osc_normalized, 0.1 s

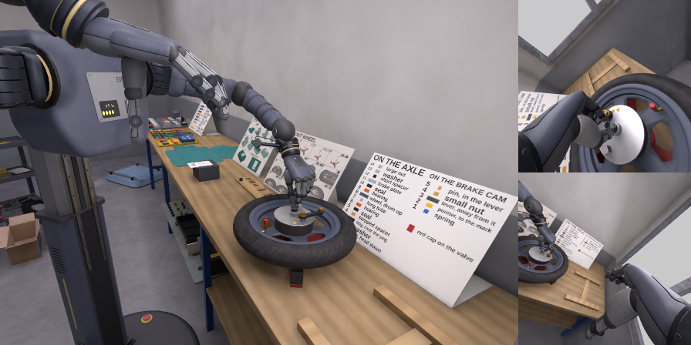R 470 -241 459, 21 15 -97, 79 55 26, 96, tips 15 -11 124, 21 103 125, 4 105 126, -13 105 122, -28 103 103. L 560 189 163, 3 -2 -100, -69 73 -4, 3, tips 16 -34 124, 15 -60 126, 6 -44 66, -10 -41 58, -21 -40 52. Base. Camera 694 -568 523, -29 89 -34, 95 32 2

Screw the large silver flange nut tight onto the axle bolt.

[0.000, 0.000, 0.000, 0.000, 0.000, 0.000, -1.00, 0.000, 0.000, 0.000, 0.000, 0.000, 0.000, 0.000, 0.000, 0.000, 0.000, 0.000, 0.000, 0.000, 0.000, 0.000, 0.000, 0.000, 0.000, 0.002, 0.000, -0.181, 1.00, 0.000, 0.000, 0.000, 0.000, 0.000, 0.000, 0.000, -0.001, -0.012, -0.003, -0.005, -0.007, -0.002, -0.005, -0.007, 0.000, 0.000, 0.000]
